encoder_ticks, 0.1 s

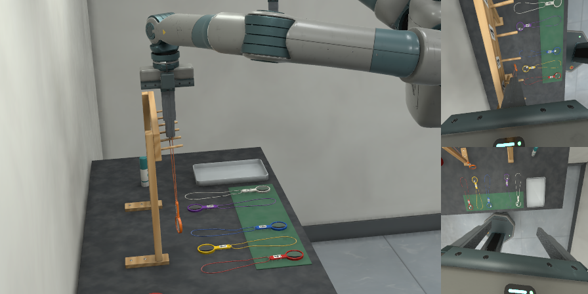R joints 121 45 -92 116 -61 98 -107, 479 -211 488, 0 0 -100, 0 -100 0, 128. L joints 103 18 -105 68 105 -85 -31, 736 117 320, 0 0 -100, -98 -20 0, 0. Torso joints 799. Camera 449 1838 906, 9 -94 -34, -100 -8 -4
3430,2558,1005,3370,1356,3166,833,128,3221,2255,857,2819,3246,1083,1693,0,799

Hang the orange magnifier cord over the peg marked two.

3430,2558,1005,3370,1356,3166,833,128,3221,2255,857,2819,3246,1083,1693,0,799
